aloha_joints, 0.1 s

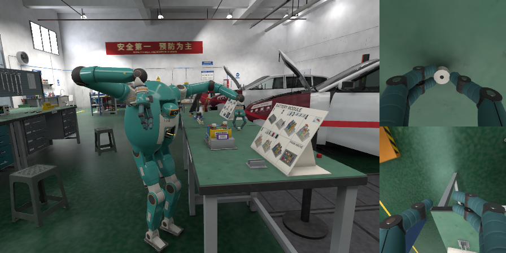R joints 72 112 -54 122 94 -77 -87, 395 -449 205, 28 -16 -95, -46 84 -28, 31, tips 0 -25 146, 12 24 147, -12 24 147. L joints 73 94 -81 87 -77 68 26, 427 525 31, 0 -1 -100, 95 30 -1, 20, tips 0 19 145, 12 -18 147, -12 -18 147. Torso joints 471. Base. Camera 1101 -1073 378, -58 79 -19, 81 59 -3
[1.275, 1.637, -1.421, 1.522, -1.346, 1.188, 0.447, 0.16, 0.000, 0.019, 0.145, 0.012, -0.018, 0.147, -0.012, -0.018, 0.147, 1.254, 1.962, -0.938, 2.127, 1.635, -1.346, -1.512, 0.25, 0.000, -0.025, 0.146, 0.012, 0.024, 0.147, -0.012, 0.024, 0.147, 0.471, 0.000, 0.000, 0.000]

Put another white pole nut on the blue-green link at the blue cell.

[1.283, 1.644, -1.415, 1.525, -1.343, 1.202, 0.446, 0.02, 0.000, 0.004, 0.139, 0.012, -0.006, 0.142, -0.012, -0.007, 0.143, 1.253, 1.962, -0.938, 2.127, 1.635, -1.345, -1.512, 0.25, 0.000, -0.025, 0.146, 0.012, 0.024, 0.147, -0.012, 0.024, 0.147, 0.471, 0.000, 0.000, 0.000]
